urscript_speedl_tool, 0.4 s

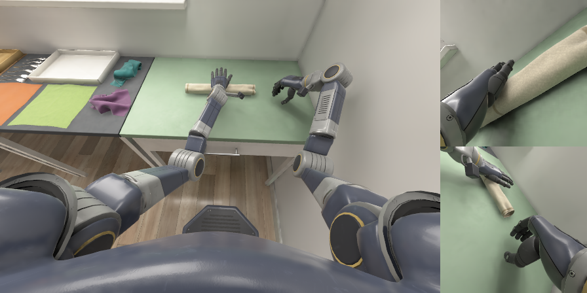R 277 485 539, -10 98 14, -57 -17 81, 39, tips 15 20 124, 21 74 125, 4 74 125, -12 75 122, -28 77 110. L 13 546 668, 3 86 50, -4 50 -86, 29, tips 56 -104 74, 27 -143 97, 5 -153 102, -17 -145 98, -40 -122 85. Base. Head 3 60. Camera 1334, 0 87 49, 100 0 0

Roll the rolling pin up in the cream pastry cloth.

speedl(in_tool([0.000, 0.000, 0.000, 0.00, 0.00, 0.00]), a=5) # right
rq_move(151) # right
set_thumb([0.000, 0.000, 0.000]) # right
set_index([0.000, 0.000, 0.000]) # right
set_middle([0.000, 0.000, 0.000]) # right
set_ring([0.000, 0.000, 0.000]) # right
set_little([0.000, 0.000, 0.000]) # right
speedl(in_tool([-0.007, -0.002, -0.001, 0.00, 0.00, 0.00]), a=5) # left
rq_move(176) # left
set_thumb([0.004, 0.000, 0.001]) # left
set_index([0.000, 0.000, 0.000]) # left
set_middle([0.000, 0.000, 0.000]) # left
set_ring([0.000, 0.000, 0.000]) # left
set_little([0.000, 0.000, 0.000]) # left
set_base([0.000, 0.000, 0.000])
set_head([0.00, 0.00])
